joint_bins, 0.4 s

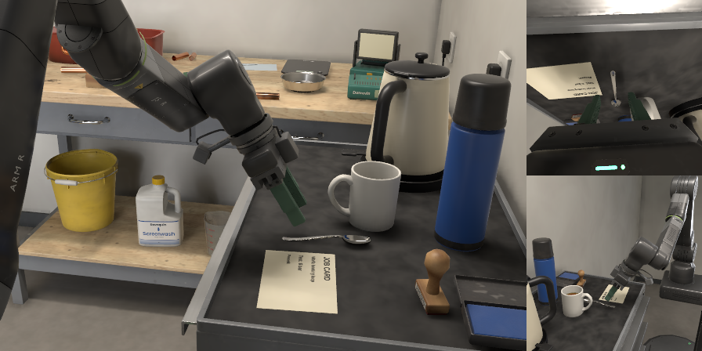R joints -80 43 79 -37 56 97, 324 548 1018, 51 3 -86, -6 100 0, 50. Torso joints 484. Camera 391 -273 1429, -13 91 -40, 99 16 2

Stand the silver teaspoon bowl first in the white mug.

131 136 131 123 118 134 64 128
